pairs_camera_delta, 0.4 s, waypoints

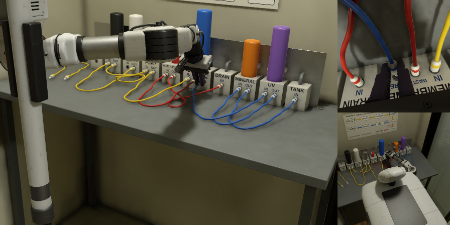R 119 -116 1517, 22 67 71, -87 -20 46, 12. Base. Camera 479, 4 -93 -36

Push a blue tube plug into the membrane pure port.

position x=+9 y=-5 z=+14 grip=-12 | base forward=+0 left=+0 turn_left=+0.0
